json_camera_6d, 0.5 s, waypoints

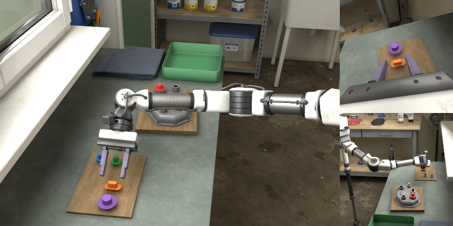R -162 171 1119, -13 93 -34, -99 -9 11, 49. Base. Camera 821, 1 -84 -55
{"arm": {"position": [-0.162, 0.171, 1.119], "rotation": [-0.075, -0.353, -0.933, -0.989, -0.091, 0.114], "gripper": 0.049}, "base": [0.000, 0.000, 0.000]}

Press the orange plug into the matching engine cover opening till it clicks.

{"arm": {"position": [-0.163, 0.197, 1.122], "rotation": [-0.070, -0.352, -0.933, -0.991, -0.086, 0.106], "gripper": 0.037}, "base": [0.000, 0.000, 0.000]}
